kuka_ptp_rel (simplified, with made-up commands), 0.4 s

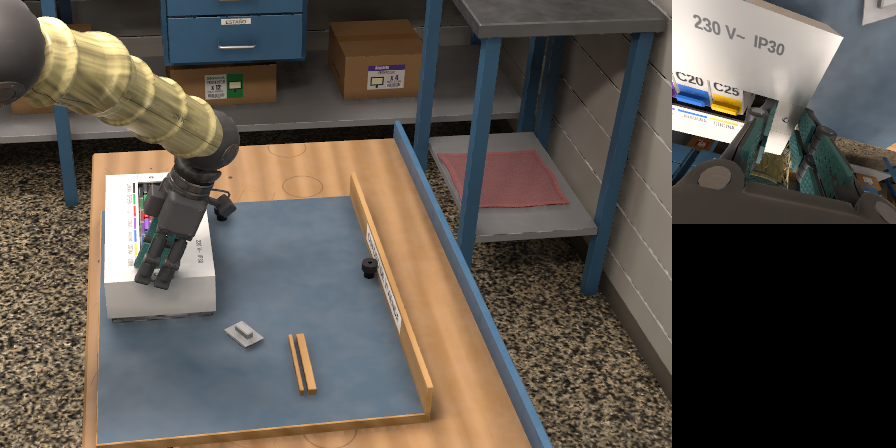R joints 138 29 25 107 -31 -65 46, 638 -210 112, -37 11 -92, -30 -95 1, 27. Torso joints 605. Camera 259 -1454 1050, 40 73 -55, 89 -46 4

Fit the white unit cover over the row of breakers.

PTP_REL {A1 -0.65, A2 -0.22, A3 -0.23, A4 0.07, A5 -0.17, A6 0.84, A7 -0.09}
GRIP(16.8)
